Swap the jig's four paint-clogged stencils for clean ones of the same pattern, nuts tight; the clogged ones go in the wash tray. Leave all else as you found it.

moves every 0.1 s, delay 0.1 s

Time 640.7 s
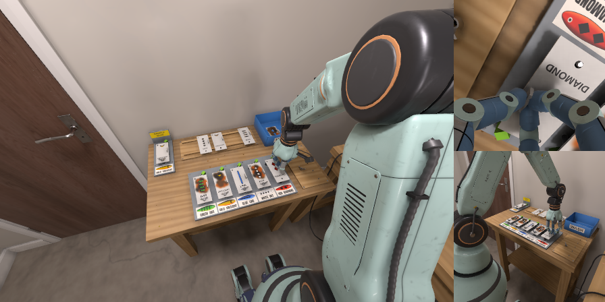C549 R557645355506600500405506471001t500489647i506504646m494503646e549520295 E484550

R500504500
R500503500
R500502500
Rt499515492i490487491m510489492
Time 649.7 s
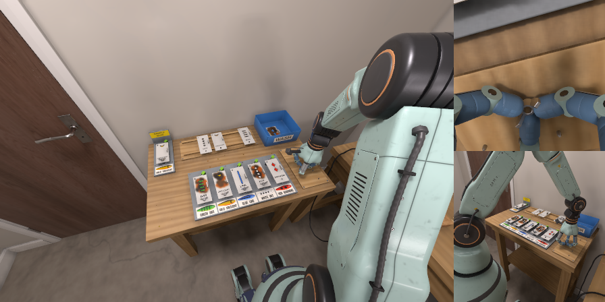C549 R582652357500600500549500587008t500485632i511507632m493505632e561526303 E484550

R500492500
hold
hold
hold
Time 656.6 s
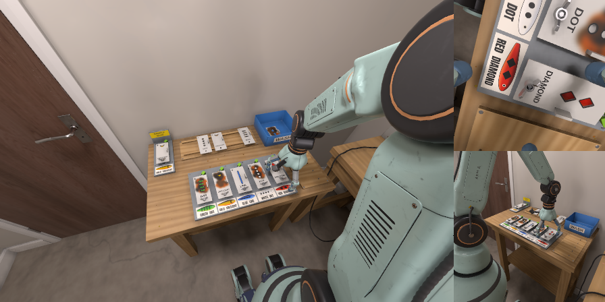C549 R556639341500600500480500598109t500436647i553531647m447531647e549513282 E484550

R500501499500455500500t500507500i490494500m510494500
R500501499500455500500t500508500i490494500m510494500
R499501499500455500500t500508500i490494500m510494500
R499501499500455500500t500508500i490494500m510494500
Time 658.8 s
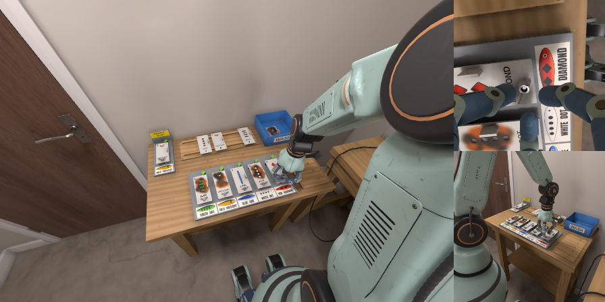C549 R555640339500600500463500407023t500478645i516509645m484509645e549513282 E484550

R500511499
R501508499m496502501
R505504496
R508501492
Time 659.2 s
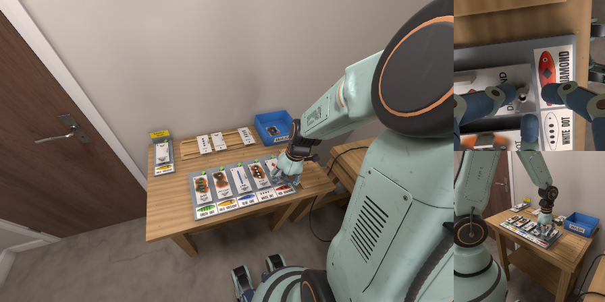C549 R556645339500600500463500407028t500477646i519511647m481511646e549514285 E484550

R506499489
R501499487
R496500487
R492500489t500503499
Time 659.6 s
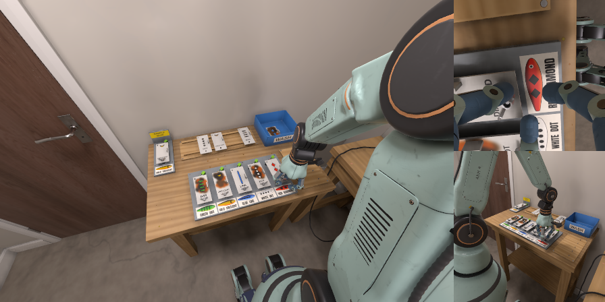C549 R558645335500600501463501407031t500475647i519511647m480511646e549513282 E484550

R489500493499500500500t500504499
R486500497t500505499
R486500503t500506499
R487500508t500505499
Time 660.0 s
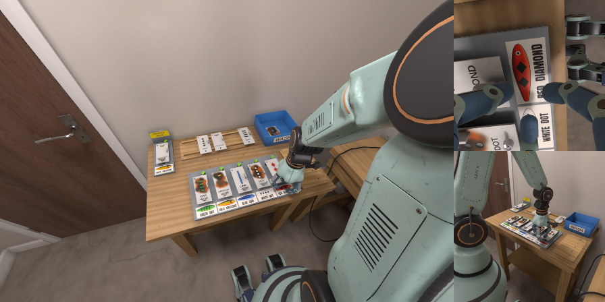C549 R554645332500600500463500407030t500475647i519511647m480511646e548513280 E484550

R492501512
R497501514t500499500
R503500514t500497501
R507500513t500495501
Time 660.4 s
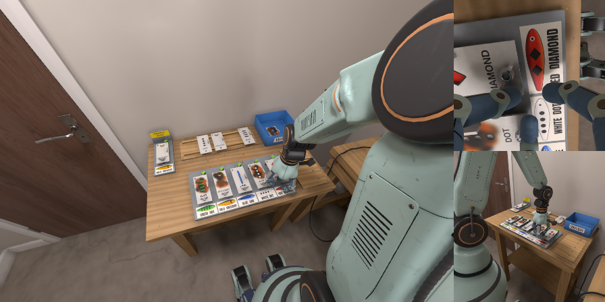C549 R550645336500600500463500407025t500483645i519511647m480511646e547514283 E484550

R511501509t500493502
R514501504t500492502
R514500498t500491503
R512500493t500491503
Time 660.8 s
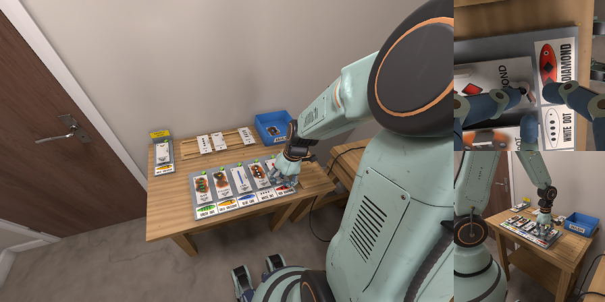C549 R554645339500600500463500407026t500481645i519511647m480511646e549515285 E484550

R508501489
R503501486
R498500487t500502500
R494500488t500504499
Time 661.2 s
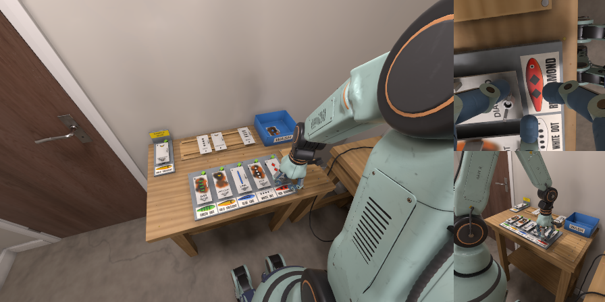C549 R558645335500600500463500407033t500471648i519511647m480511646e549514283 E484550

R489500492t500506498
R486500496t500508498
R486500503t500508498
R486500509t500506498
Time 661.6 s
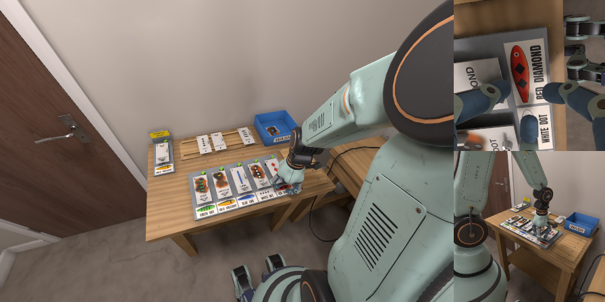C549 R554645331500600500463500407031t500474647i519511647m480511646e548513280 E484550

R490500512t500505499
R496500514t500501500
R502501515t500498501
R507501513t500495501
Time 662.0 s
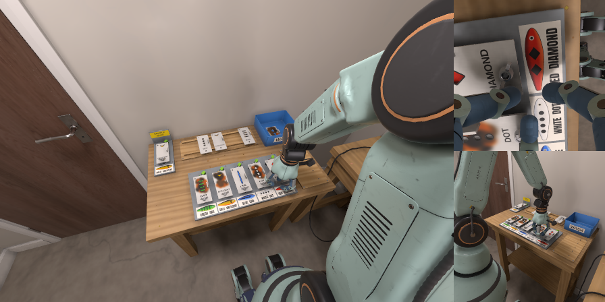C549 R550645335500600500463500407025t500483645i519511647m480511646e547514283 E484550

R511501509t500493502
R513501504t500492503
R514500498t500492503
R513500494t500493503
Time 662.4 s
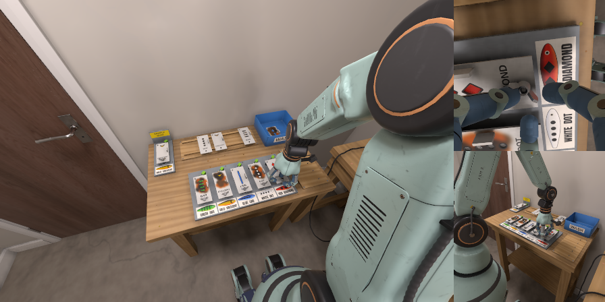C549 R554645339500600500463500407027t500481645i519511647m480511646e549515285 E484550

R509500489t500496501
R504500486
R499500486t500501499
R494500488t500504499
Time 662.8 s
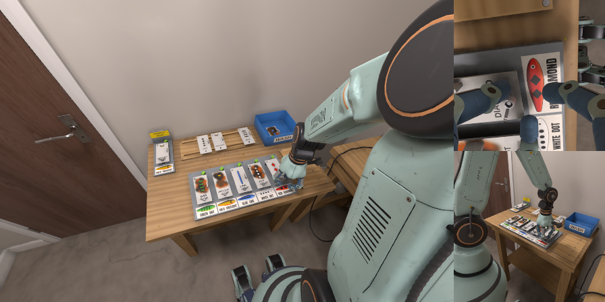C549 R558645335500600500463500407033t500472648i519511647m480511646e549514283 E484550

R490500492t500505499
R487500495t500507498
R486500501t500507498
R486501507t500507498
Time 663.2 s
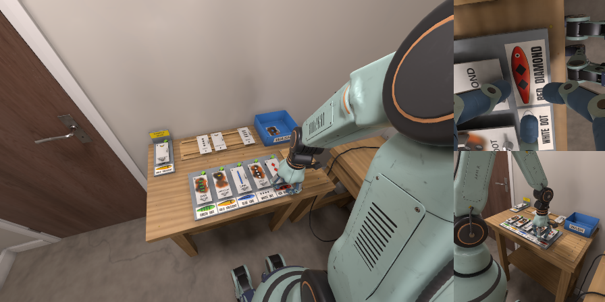C549 R554645331500600500463500407032t500473648i519511647m480511646e548513281 E484550

R489501512
R494500514
R501500514
R506501513t500496501
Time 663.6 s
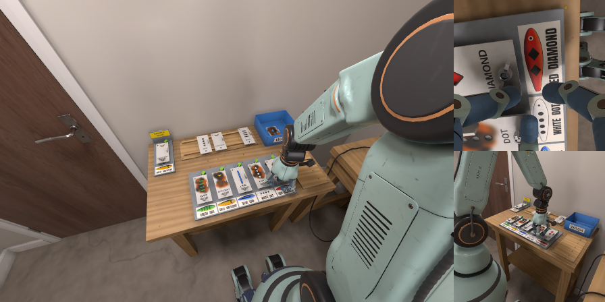C549 R550645335500600500463500407025t500483645i519511647m480511646e547514283 E484550

R511501510t500494502
R513500506t500492502
R514500500t500491503
R513501495t500491503
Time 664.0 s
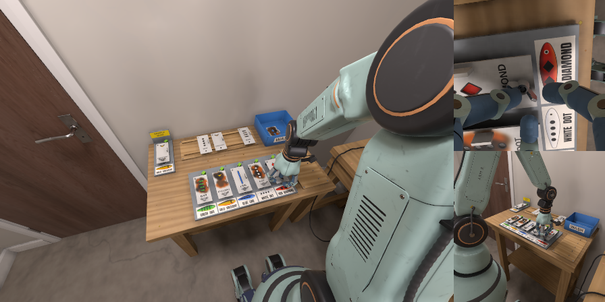C549 R554645339500600500463500407025t500483644i519511647m480511646e549515285 E484550

R510501490t500494502
R506500487
R500500486t500501500
R495500487t500503499
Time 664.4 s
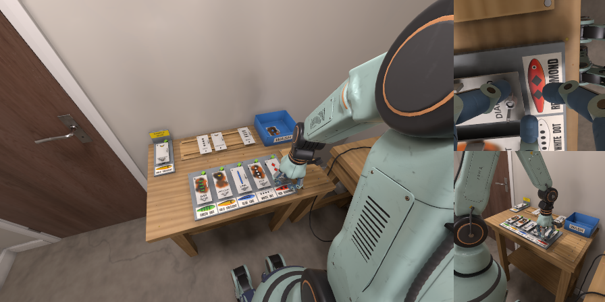C549 R558645335500600500463500407033t500471648i519511647m480511646e549514284 E484550

R490500490t500505499
R487500494t500507498
R486500501t500508498
R486500507t500508498
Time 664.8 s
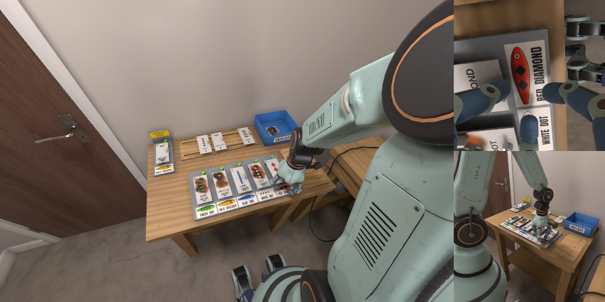C549 R554646331500600500463500407033t500472648i519511647m480511646e548513281 E484550

R489500511
R493500514t500503499
R499501514t500499500
R505501514t500497501
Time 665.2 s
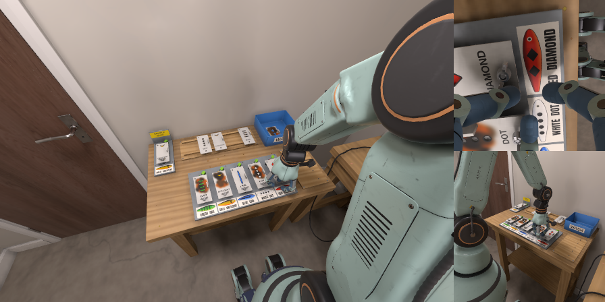C549 R550645335500600500463500407026t500482645i519511647m480511646e547514283 E484550

R510501511t500494502
R513501507t500493503
R514500501t500491503
R513500498t500490504
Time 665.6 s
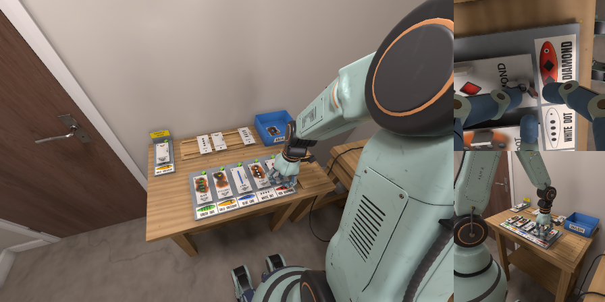C549 R554646339500600500463500407025t500484644i519511647m480511646e549515286 E484550

R507501502t500491503
R500502507
R498501507t500501500
Rt500503499
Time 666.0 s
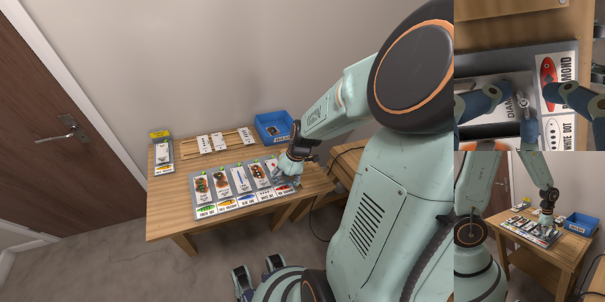C549 R556646340500600500463500407032t500473648i519511647m480512646e549515287 E484550

Rt500504499
hold
R500501500500502500500t500507499i495497500m504498500
R500501500500513500500
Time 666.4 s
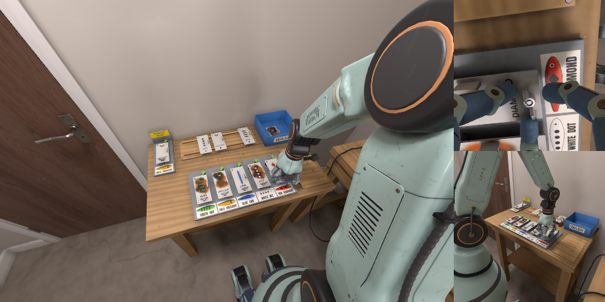C549 R556646341500600500463500407030t500477647i519511647m480511646e549516287 E484550

R500500500500523500500t500506500m504498500
R500500500500519500500t500505500i495497500m499500500
R500500500500509500500t500505500i495497500m499501500
R500500500500504500500t500500499i495497500
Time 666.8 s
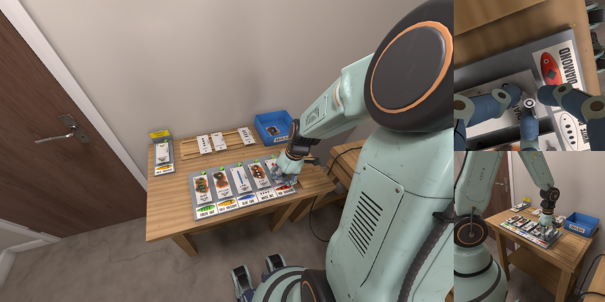C549 R556646341500600500442500418019t500483647i515508647m483510647e549516287 E484550

R500500499500504500500i495497500
R500500499500507500500
R500500499500512500500t500508498i493496496m507496497
R500500500500519500500t500514495i488494492m513492494
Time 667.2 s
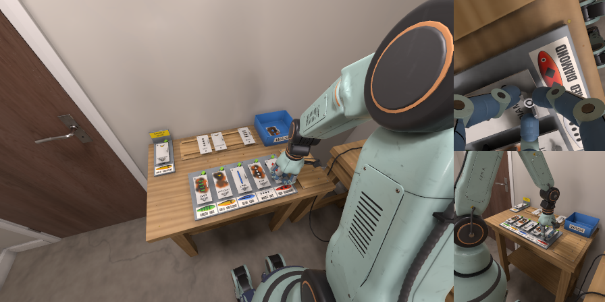C549 R556646341500600500436500423018t500482647i510505648m482511647e549516287 E484550

R500500500500525500500t500510497i492496495m509495496
R500500500500527500500t500509496i490495494m507496497
R499500499500528500500t500509495i488493492m507498496
R499500499500527500500t500511495i486492491m509497495
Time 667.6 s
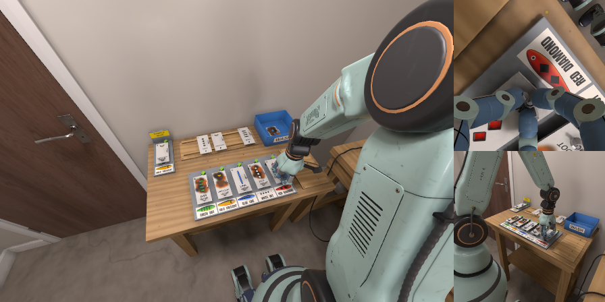C549 R556646341500600500414500450009t500486646i510506647m488506644e549516287 E484550

R499500500500527500500
R499500500500528500500t500512494i485491490m510497495
R499500500500528500500t500513493i483490488m511497494
R499500500500528500500i482489488m512497494
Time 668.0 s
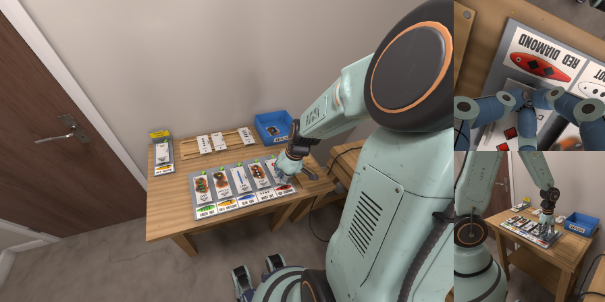C549 R556646341500600500401500488007t500487646i509505646m489504643e549516287 E484550

R499500500500528500500t500513493
R499500500500528500500m509500496
R499500500500528500500
R499500500500527500500t500511494i485492490m507498496
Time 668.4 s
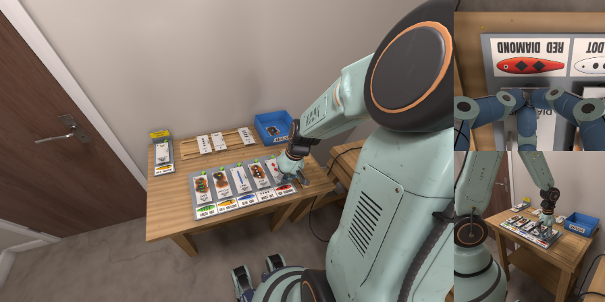C549 R556646341500600500405500530005t500487646i509504646m491503642e549516287 E484550

R499500500500526500500t500507496i490495494m502501499
R499500500500520500500t500504498i494498497m498503502
R499500500500514500500
R499500500500498500500
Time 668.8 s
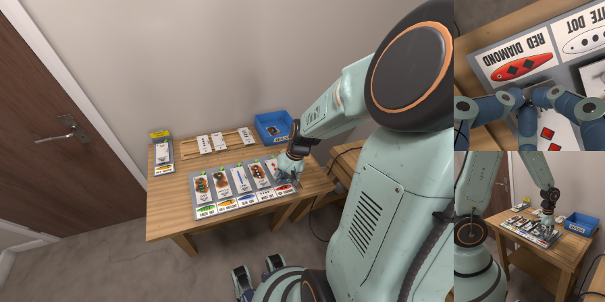C549 R556646341500600500422500562007t500487646i511505646m491503642e549516287 E484550

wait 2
Ri491496496m501500500
Rt500506497i490495495m502500499
Rt500507497
Rt500503498i495498497m500501500
R500499500t500496500i503503499m494504502
Rt500491500i508506500m491506503
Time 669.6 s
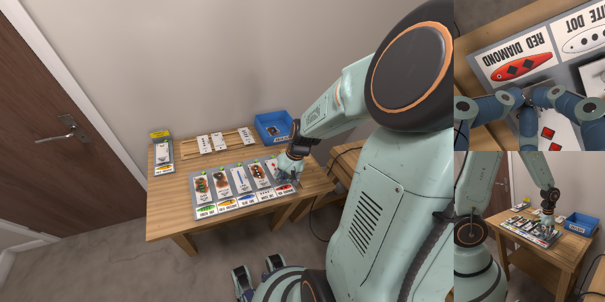C549 R556646341500600500421500561009t500486646i511505646m490505644e549516287 E484550

R499499500t500491501i509506501
R499498500t500492501
R500497500t500497501
R500496500t500499500i501501500
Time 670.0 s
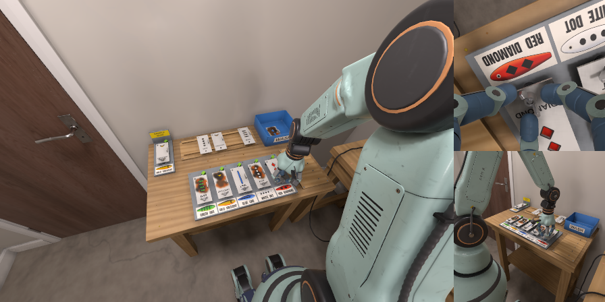C549 R556646341500600500421500561028t500477647i519511647m482511646e549515287 E484550

R500494500t500501500
R500493500500502500500
R500493500500508500500
R498493499500520500500
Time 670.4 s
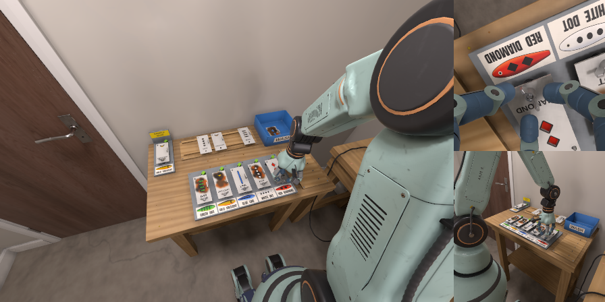C549 R556643341500600500421500562029t500477647i520511647m481511646e549515285 E484550

R495492499500533500500
R492493498500544500500
R490495497500551500500
R489496496499554500500
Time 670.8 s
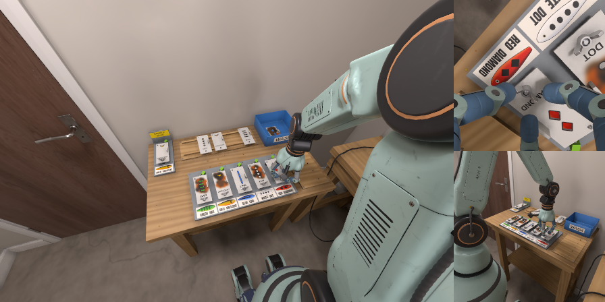C549 R554640340500600500457500590029t500477647i520512647m481511646e548513282 E484550

R487497495499555500500
R487498495500555500500
R487499495500555500500
R488500496500554500500
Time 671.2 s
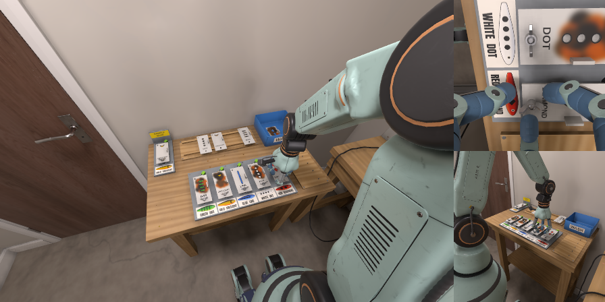C549 R549639338500600500536501593029t500477647i520512647m481511646e547512280 E484550

R488501496500555500500
R489501496500555500500
R490500497500555500500
R491500497500554500500
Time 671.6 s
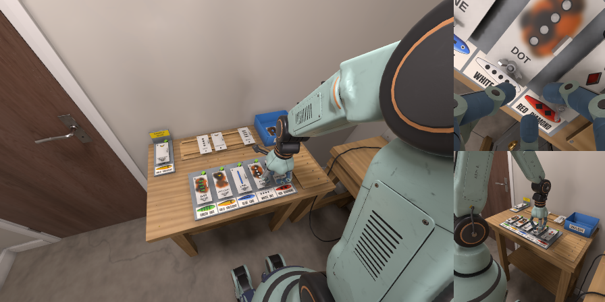C549 R544639336500600500593500537029t500477647i520512647m481511646e546512278 E484550

R492501497500555500500
R493501497500552500500
R494501498500546500500
R494502498500533500500
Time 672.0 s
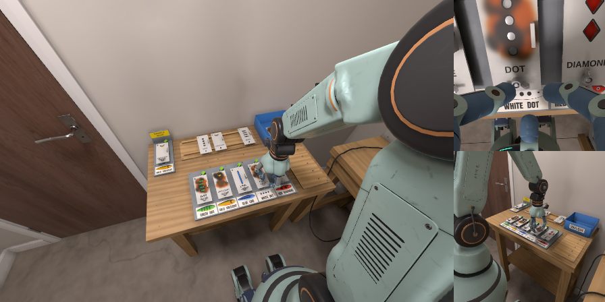C549 R540639335500600500591500459029t500477647i520512647m481511646e545512278 E484550

R495503498500519500500
R497503499501509500500
R499503500501503500500
R500503500
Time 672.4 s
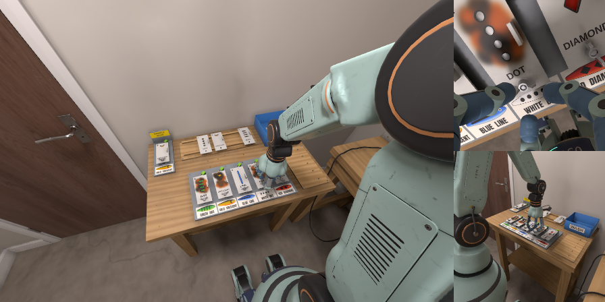C549 R538640334500600500572500431029t500477647i520512647m481511646e545512278 E484550

hold
hold
hold
R500507500499500500500
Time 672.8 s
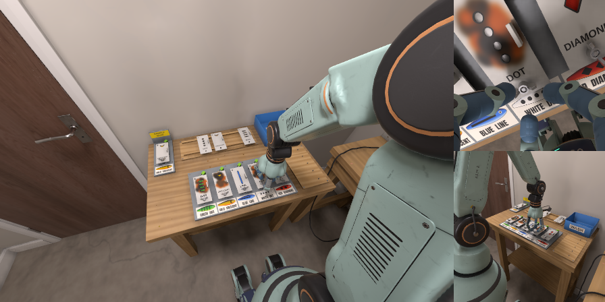C549 R538641334500600501572501430029t500477647i520512647m481511646e545512279 E484550

R501512500
R501512500
R500507499
R497504495
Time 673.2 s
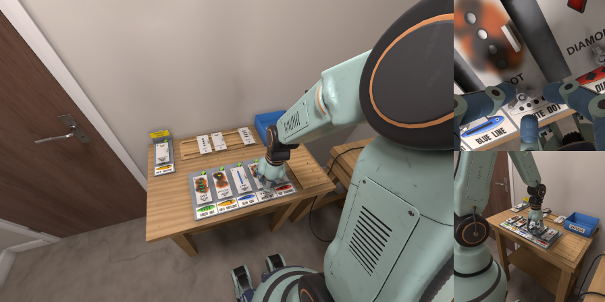C549 R538645334500600500572500430029t500477647i520512647m481511646e544513282 E484550

R495501490
R498500487
R502500487
R507500488t500502499
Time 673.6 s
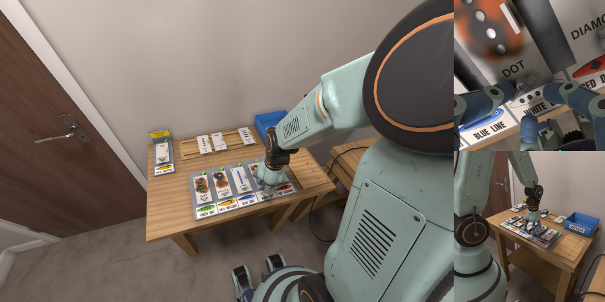C549 R538646330500600500572500430030t500475648i520512647m481511646e544513280 E484550

R511500491
R513500497t500504498
R514500502t500505498
R512500507t500506498
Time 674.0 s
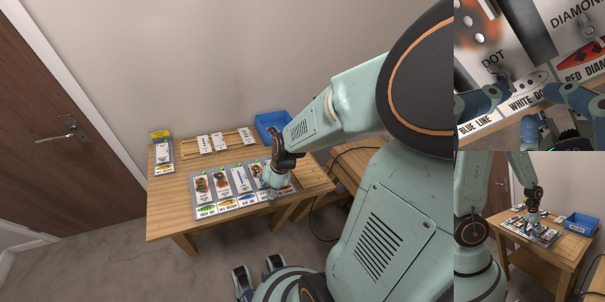C549 R542646328500600500572500430031t500475647i520512647m481511646e545512278 E484550

R510500512
R504500515t500504499
R498500515
R493500513t500498501
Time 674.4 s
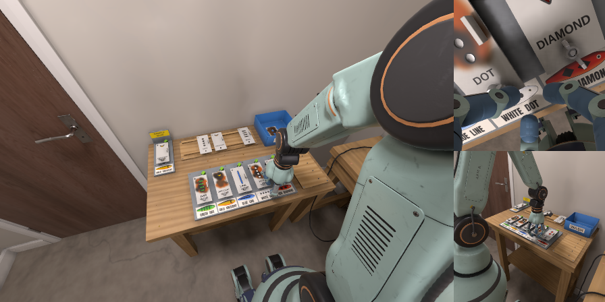C549 R544646332500600499572500430025t500483645i520512647m481511646e546513281 E484550

R489500509t500495502
R486500504t500493503
R486500499t500492503
R488500494t500490503
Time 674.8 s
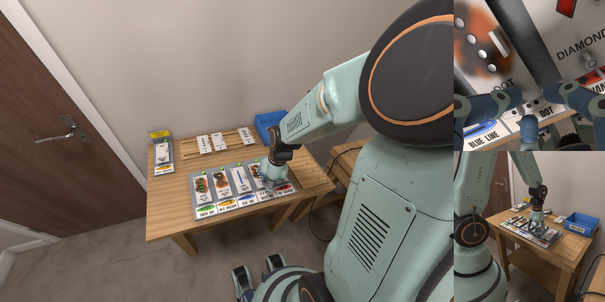C549 R540645335500600500572500430025t500483645i520512647m481511646e545514283 E484550

R490501489t500491503
R496500486t500494502
R501500486t500498501
R507500488t500501500
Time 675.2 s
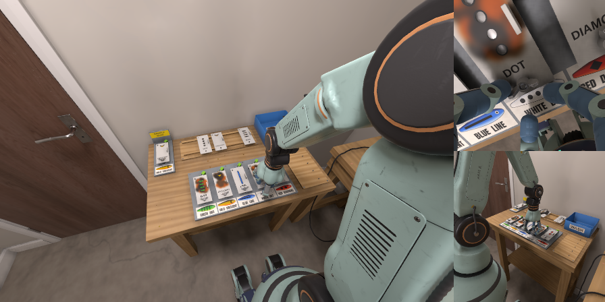C549 R537645330500600500572500430033t500471648i520512647m481511646e544513280 E484550

R511500492t500504499
R513500497t500506498
R514500501t500507498
R512500507t500507498
